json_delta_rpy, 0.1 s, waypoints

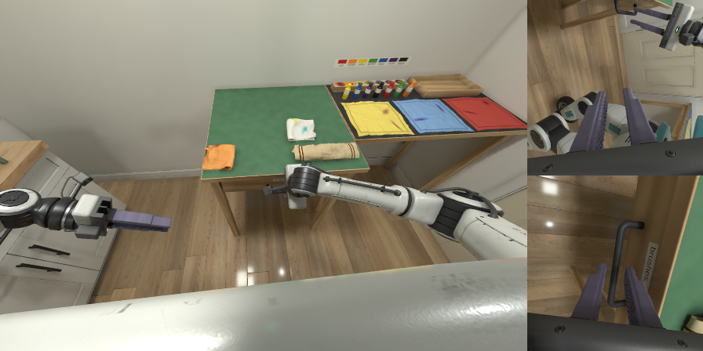R 472 -129 747, 43 -1 -90, 90 -2 43, 27. L 332 237 867, -2 -84 -54, -1 -54 84, 24. Base. Head -6 54. Camera 142 -7 1321, 58 -6 -81, -10 -100 0

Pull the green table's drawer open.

{"right": {"position": {"x": 7.1, "y": -0.7, "z": -15.0}}, "left": {"position": {"x": 0.1, "y": 0.0, "z": 0.0}}, "base": {"forward": 0.1, "left": 0.0, "turn_left": 0.0}, "head": {"pan": -0.1, "tilt": 0.0}}
